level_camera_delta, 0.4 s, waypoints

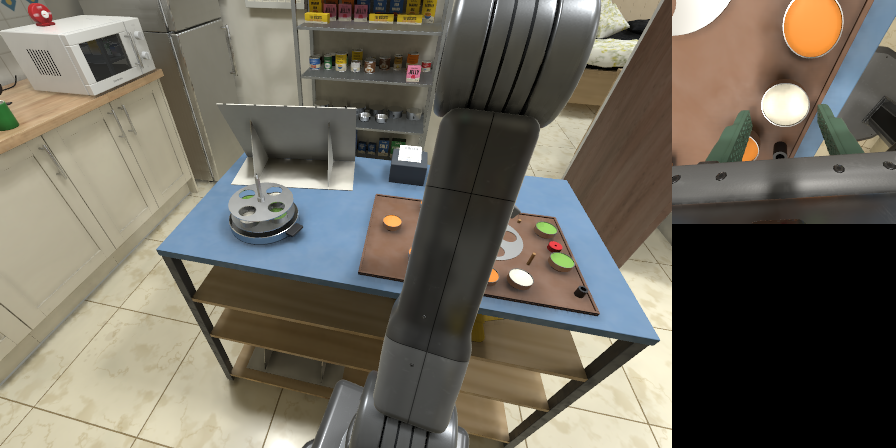R 280 555 504, -1 100 0, 21 0 -98, 66. Base. Camera 616, 0 66 75, 100 0 0

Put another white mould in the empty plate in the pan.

R502531498500500499500 B500500500
